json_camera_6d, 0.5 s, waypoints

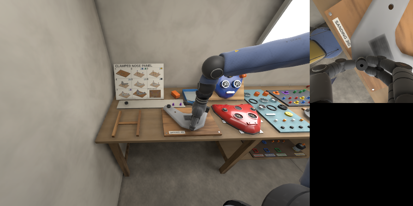R 235 128 670, 0 77 63, 48 -55 68, 22, tips 0 -25 158, 15 20 160, -15 20 161. Base. Camera 599, 0 -77 -64
{"arm": {"position": [0.235, 0.128, 0.670], "rotation": [-0.876, -0.303, 0.374, 0.482, -0.554, 0.679], "gripper": 0.022, "thumb": [0.000, -0.025, 0.158], "index": [0.015, 0.020, 0.160], "middle": [-0.015, 0.020, 0.161]}, "base": [0.000, 0.000, 0.000]}

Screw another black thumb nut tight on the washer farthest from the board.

{"arm": {"position": [0.233, 0.127, 0.671], "rotation": [-0.223, -0.620, 0.752, 0.975, -0.143, 0.172], "gripper": 0.004, "thumb": [0.000, -0.016, 0.154], "index": [0.015, 0.012, 0.156], "middle": [-0.015, 0.012, 0.157]}, "base": [0.000, 0.000, 0.000]}
